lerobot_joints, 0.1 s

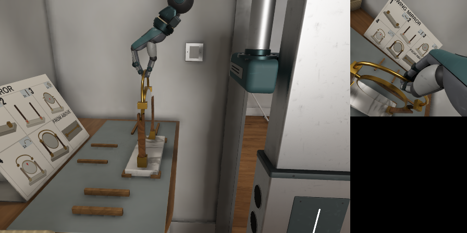R joints -86 17 129 0 -1, 81 468 302, 1 -5 -100, 6 100 -5, 0, tips 15 43 123, 21 52 125, 5 50 125. Torso joints 793. Base. Camera -654 343 417, 94 4 -33, 5 -100 2
{"j1.pos": -85.7, "j2.pos": 17.2, "j3.pos": 128.8, "j4.pos": -0.3, "j5.pos": -1.3, "grip.pos": 0, "thumb_x.pos": 14.9, "thumb_y.pos": 42.8, "thumb_z.pos": 123.3, "index_x.pos": 21.0, "index_y.pos": 51.8, "index_z.pos": 125.0, "middle_x.pos": 4.7, "middle_y.pos": 50.4, "middle_z.pos": 124.8, "t1.pos": 792.8, "forward.pos": 0.0, "left.pos": 0.0, "turn_left.pos": 0.0}

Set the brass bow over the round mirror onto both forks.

{"j1.pos": -85.6, "j2.pos": 17.1, "j3.pos": 129.0, "j4.pos": -0.1, "j5.pos": -1.4, "grip.pos": 0, "thumb_x.pos": 16.3, "thumb_y.pos": 49.6, "thumb_z.pos": 120.3, "index_x.pos": 20.4, "index_y.pos": 46.0, "index_z.pos": 122.7, "middle_x.pos": 4.3, "middle_y.pos": 49.2, "middle_z.pos": 123.7, "t1.pos": 792.9, "forward.pos": -0.1, "left.pos": 0.0, "turn_left.pos": 0.0}
